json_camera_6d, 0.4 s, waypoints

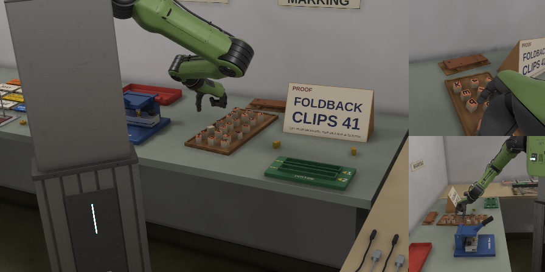R 26 -101 2028, 0 71 70, 98 -14 14, 49, tips 15 3 125, 15 89 126, 6 44 74, -10 40 66. Base. Camera 813, -6 -91 -41
{"arm": {"position": [0.026, -0.101, 2.028], "rotation": [-0.198, -0.691, 0.695, 0.980, -0.138, 0.143], "gripper": 0.049, "thumb": [0.015, 0.003, 0.125], "index": [0.015, 0.089, 0.126], "middle": [0.006, 0.044, 0.074], "ring": [-0.010, 0.040, 0.066]}, "base": [0.000, 0.000, 0.000]}

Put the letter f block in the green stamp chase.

{"arm": {"position": [0.026, -0.101, 2.028], "rotation": [-0.198, -0.691, 0.696, 0.980, -0.137, 0.143], "gripper": 0.024, "thumb": [0.015, 0.019, 0.125], "index": [0.015, 0.070, 0.125], "middle": [0.006, 0.044, 0.074], "ring": [-0.010, 0.040, 0.066]}, "base": [0.000, 0.000, 0.000]}
